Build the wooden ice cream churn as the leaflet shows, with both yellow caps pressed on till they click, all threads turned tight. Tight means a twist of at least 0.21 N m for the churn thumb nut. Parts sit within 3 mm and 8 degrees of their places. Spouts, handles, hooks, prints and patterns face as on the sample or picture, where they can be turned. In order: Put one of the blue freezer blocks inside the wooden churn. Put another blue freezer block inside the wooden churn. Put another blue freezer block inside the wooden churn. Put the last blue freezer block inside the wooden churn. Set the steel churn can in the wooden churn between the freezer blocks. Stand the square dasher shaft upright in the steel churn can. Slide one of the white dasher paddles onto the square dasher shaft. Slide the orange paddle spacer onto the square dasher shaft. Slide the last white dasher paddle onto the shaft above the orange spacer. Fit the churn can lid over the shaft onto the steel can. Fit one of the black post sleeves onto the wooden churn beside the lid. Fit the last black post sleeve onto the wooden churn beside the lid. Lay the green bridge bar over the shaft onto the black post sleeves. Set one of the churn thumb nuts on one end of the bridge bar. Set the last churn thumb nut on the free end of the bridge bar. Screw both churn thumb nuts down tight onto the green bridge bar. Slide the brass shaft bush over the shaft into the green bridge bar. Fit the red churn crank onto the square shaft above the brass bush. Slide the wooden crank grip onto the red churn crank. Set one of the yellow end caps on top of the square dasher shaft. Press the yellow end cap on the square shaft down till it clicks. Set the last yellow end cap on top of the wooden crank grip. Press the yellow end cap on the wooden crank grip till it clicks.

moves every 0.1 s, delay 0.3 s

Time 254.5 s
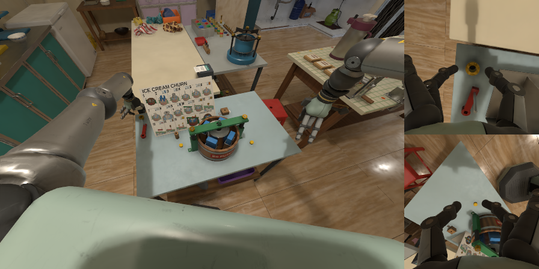C556 R612626350500600500467500406039t500471645i523603629m500528646r477601631e624529281 L390671413490598519593502536051t500535645i523397629m500466646r477397629e418576328

hold
L500499495
L500499494
L500498495
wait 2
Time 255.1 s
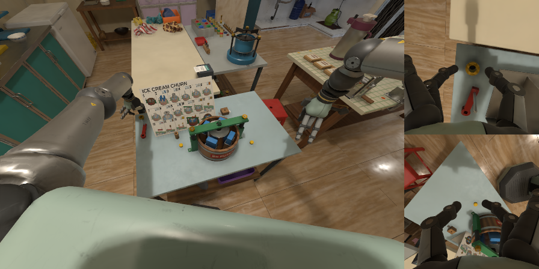C556 R612626350500600500467500406039t500471645i523603629m500528646r477601631e624529281 L390671413490598519593502536051t500535645i523397629m500466646r477397629e418576328

hold
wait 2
L502503495t500497500m500503500
L504509493499500500500t500495499i500502501m500508499r500502501
L504514493t500499500i500500501m500501500r500501500
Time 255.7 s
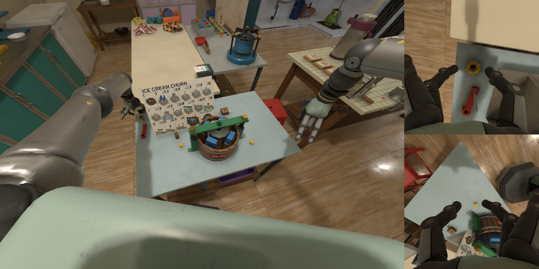C556 R612626350500600500467500406039t500471645i523603629m500528646r477601631e624529281 L390671412490598519593502536051t500535645i523397629m500466646r477397629e416575328

L504515495500499501500t500497500m500503500
L503512495t500500501m500498501r500498499
L502508496r500500501
L500503497r500499500
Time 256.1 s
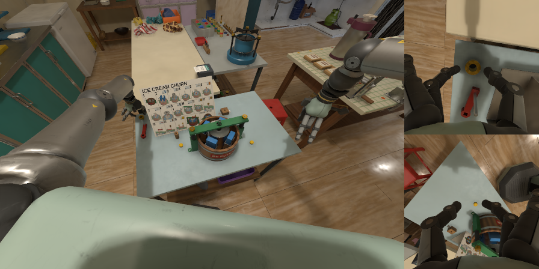C556 R612626350500600500467500406039t500471645i523603629m500528646r477601631e624529281 L391675411490598518593503536044t500533644i523399630m500471646r477399630e419578328

hold
hold
hold
hold
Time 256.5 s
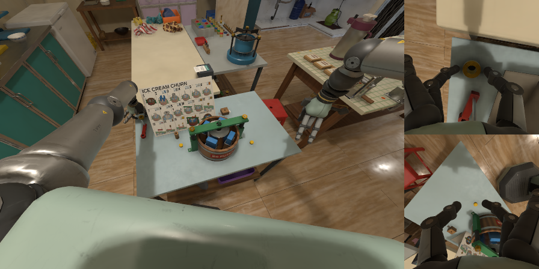C556 R612626350500600500467500406039t500471645i523603629m500528646r477601631e624529281 L391680411489598518593503537046t500533645i523398629m500469647r477397629e422583327

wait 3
Rt500503500m500497500r500502498 L501498497t500496500m500504500
R500498499t500504500m500495500 L501499497t500492500m500507500
Rt500504500 Lt500494500m500510500
Rt500504500m500496500 Lt500494500m500505500
Rt500504500m500496500 Lt500494500m500505500
Rt500502500r500502498 Lt500491497i500502502m500513496r500501501
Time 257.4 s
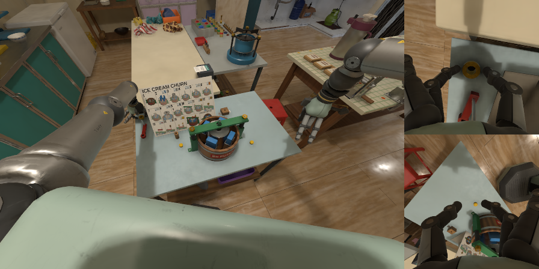C556 R612626350500600500467500406035t500472645i523603629m500525646r477601631e624529281 L392680411489598518593503537040t500530645i523398629m500472647r477398630e422583327

Rt500509498i500496503m500486496r500500499 Lt500483493i500505504m500526489r500504503
Rt500502500i500500501m500499500r500502498 Lt500478491i500506505m500533485r500507506
Rt500506499i500499501m500493498r500502498 L499495495t500480492i500506505m500530486r500506505e494493501
Rt500498501i500502498m500506502r500504496 L499490493t500478492i500506505m500533485r500506505
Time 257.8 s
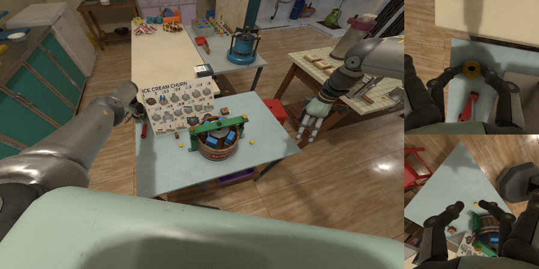C556 R612626350500600500467500406026t500476645i523603629m500521646r477600631e624529281 L392680411489598518593503537031t500525646i523398629m500476647r477398630e422583327

Rt500498501 L498482490500499500500i500507505r500507505
R499499498 L498475487i500507504r500506504
L498465485500497500500i500507504
L499459483499495500500i500507504r500504503
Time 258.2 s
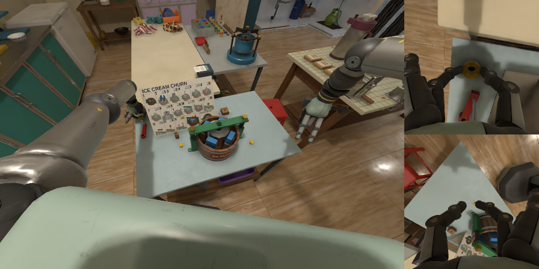C556 R612626350500600500467500406016t500481644i523601630m500515645r477598633e624529281 L391678410489598518593503537029t500524645i523405635m500478646r477405636e418579327

Rr500504496 L500454481499494499500i500507504r500505503
L500452480499492499500t500479492i500507504r500504502
Rr500506494 L500451480500491500500i500507503r500501500
L503452480499491500500r500501501
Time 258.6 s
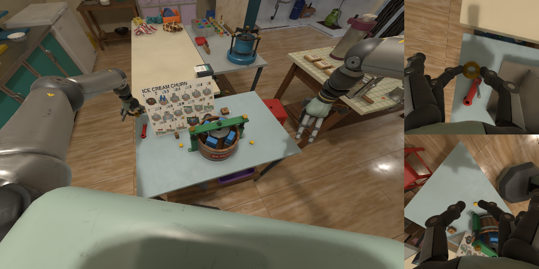C556 R612625350500600500467500406023t500479645i523602629m500520647r477598633e624529281 L391665405488598518591504541029t500524645i523413640m500477646r477411640e400563324

L508453479499490500500r500504502
Rr500504496 L515456479499489500500r500503501e493477492
L524460479499489500500r500499499e500474496
L533465480499489500500r500501500e507475501
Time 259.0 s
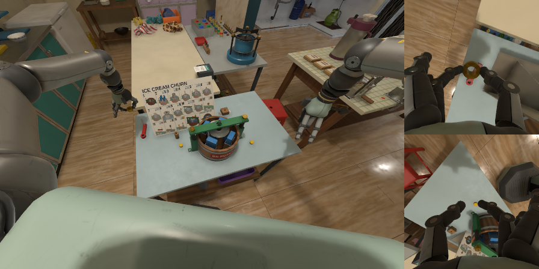C556 R612626350500600500467500406023t500479645i523602629m500520647r477599633e624529281 L391644397486598517585503552029t500524645i523422644m500478646r477414642e388550316

L540473482499488500500r500503501e515474506
L546479484500488500500e522472510
Rr500504496 L548484485500488500500r500504502e526476512
L550487486499488500500e530480514
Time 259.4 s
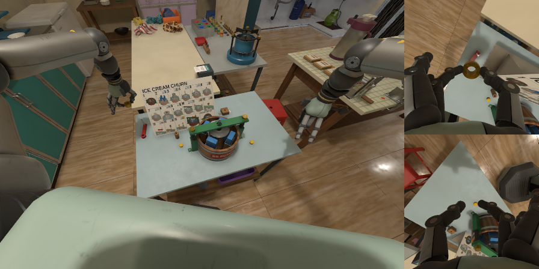C556 R612626350500600500467500406023t500479645i523602629m500520647r477599633e624529281 L400626388484598514575503566029t500524645i523423645m500478646r477416643e385539313

L551490487499488500500e535480515
L550493488500488500500e536485515
Rr500504496 L551494488500487499500e538488515
L552494488500487499500e540489514
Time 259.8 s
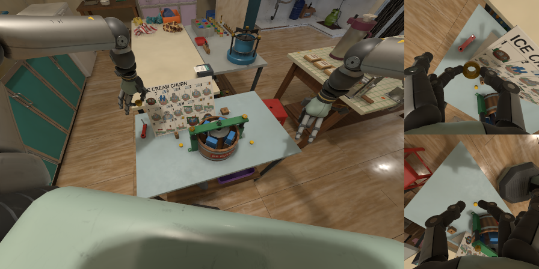C556 R612626350500600500467500406023t500479645i523602629m500520647r477598633e624529281 L421619381481598511562503578029t500524645i523423645m500478646r477421645e395528317

L552493488500488500500e543488512
L551494488500488500500e544490510
Rr500504496 L550494488500488499500e545490507
L549494488499488499500e545492505
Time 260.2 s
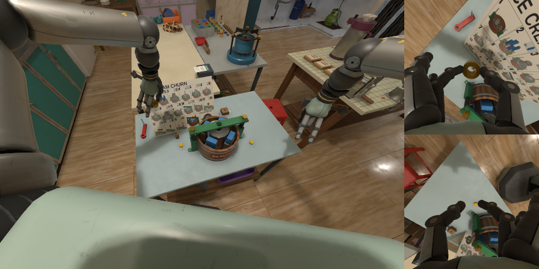C556 R612626350500600500467500406023t500479645i523602629m500520647r477598633e624529281 L443617376480598507546503589029t500524645i523423645m500478646r477422645e410521322

Rr500506494 L550493488500489500500e545497505
L551493488500489500500e547496502
L551494487500490499500e547498500
Rr500504496 L550494488500490499500e546499497
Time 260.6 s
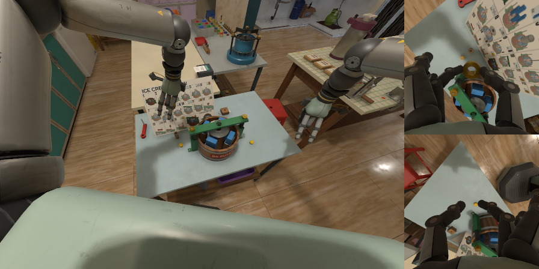C556 R612626350500600500467500406023t500479645i523602629m500520647r477598633e623529281 L465614372479598503529503596029t500524645i523423645m500478646r477422645e428516325

L549494487500490500500e548500494
L549494488500491500500e547504493
L548497488500492499500e545508493
L546500488500493499500e545508490
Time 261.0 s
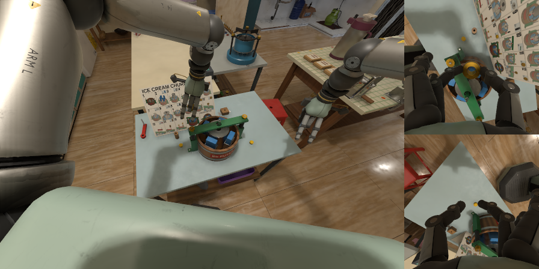C556 R611626350500600500467500406023t500479645i523602629m500520647r477599632e623529281 L488612367479598499513503599029t500524645i523423645m500478646r477422645e448514325

Rr500504496 L541506489500495499500e542511490
L532512491500497500500
L521516494500498500500
L511516496
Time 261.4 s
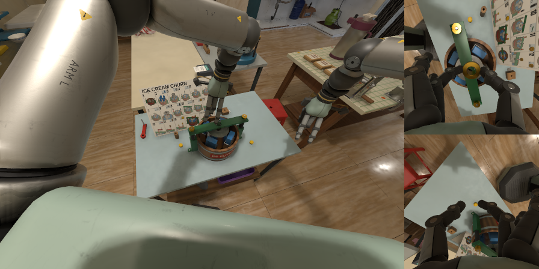C556 R611626350500600500467500406023t500479645i523602629m500520647r477598633e623529281 L509611362479598497500503600029t500524645i523423645m500478646r477422645e468516321

Rr500504496 L503513498
L499507498
L498503498
hold
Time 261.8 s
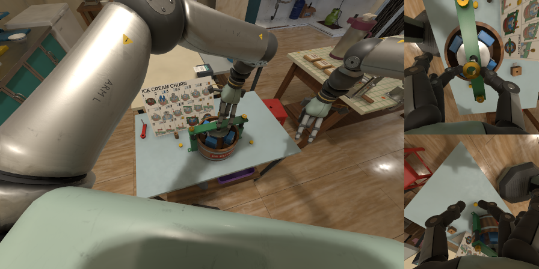C556 R611626350500600500467500406023t500479645i523602629m500520647r477598633e623529281 L520617360479598496496504600029t500524645i523423645m500478646r477422645e478522319

Rr500504496
hold
hold
hold
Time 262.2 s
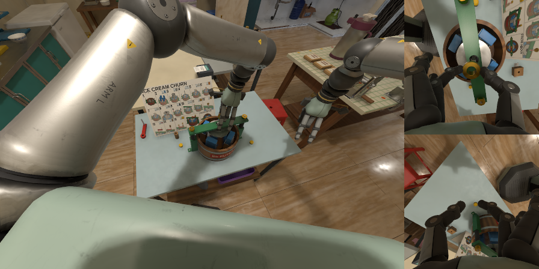C556 R611626350500600500467500406023t500479645i523602629m500520647r477598633e623529281 L520620359479598496497504600029t500524645i523423645m500478646r477422645e478524320

Rr500504496 L498499500
R498498499 L497500501
L496500500
L497499499
R498499499r500504496
hold
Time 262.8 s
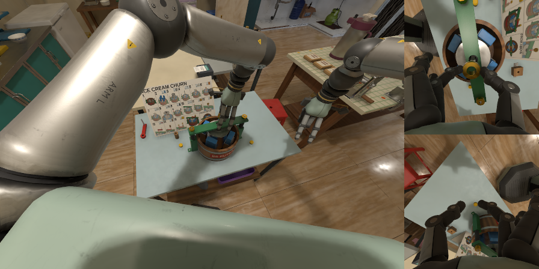C556 R611626350500600500467500406023t500479645i523602629m500520647r477597634e623529281 L520620360479598496497504600029t500524645i523423645m500478646r477422645e478524320

hold
hold
Rr500504497
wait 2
Rr500504496 L497502499
L495504500500500499500
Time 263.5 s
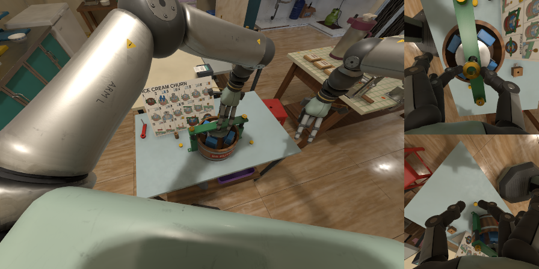C556 R611626350500600500467500406023t500479645i523602629m500520647r477597634e623529281 L520620360479598496497503600029t500524645i523423645m500478646r477422645e478524320

Rr500504497 L495505500
Rr500503498 L496504499
Rr500503497 L497504498
L498504498
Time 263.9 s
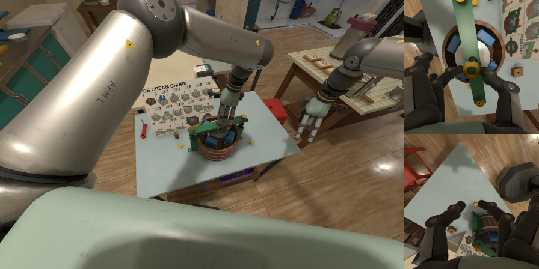C556 R611626350500600500467500406023t500479645i523602629m500520647r477599632e623529281 L519621360479598496497503600029t500524645i523423645m500478646r477422645e477524321

Rr500502498 L499505499
L499505499
L499504499
L498504499
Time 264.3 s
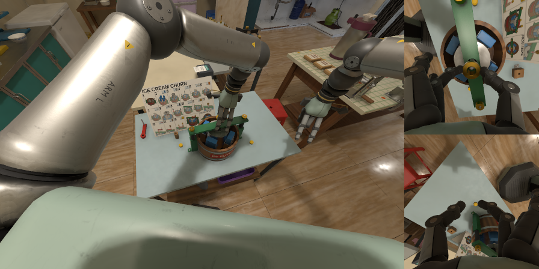C556 R611626350500600500467500406023t500479645i523602629m500520647r477600631e623529281 L518623360480598496497504600029t500524645i523423645m500478646r477422645e476525321

L498507498
L498509498
L498509499
L498508499
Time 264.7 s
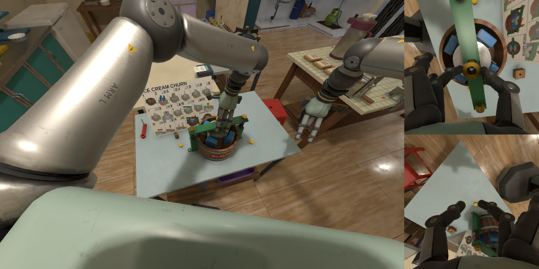C556 R611626350500600500467500406023t500479645i523602629m500520647r477601631e623529281 L519626361480598496497504600029t500524645i523423645m500478646r477422645e476527322

L499506499
L500503499
L499501499
L497500499
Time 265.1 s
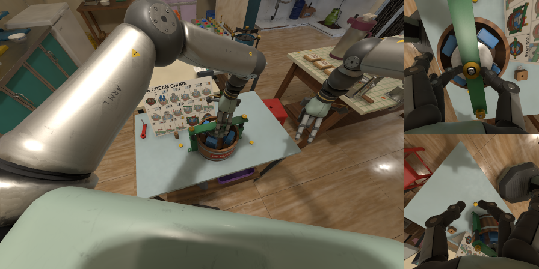C556 R611626350500600500467500406023t500479645i523602629m500520647r477601631e623529281 L518630361480598496497504600029t500524645i523423645m500478646r477422645e476530323

hold
L497499498
L498499497
L500499497
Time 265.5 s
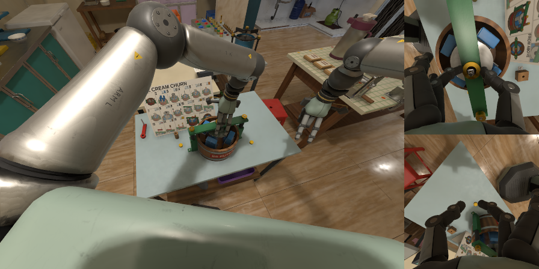C556 R611626350500600500467500406023t500479645i523602629m500520647r477601631e623529281 L518631361480598496497504600029t500524645i523423645m500478646r477422645e477530323

L500500498
L500500499
L499501499
L498502499
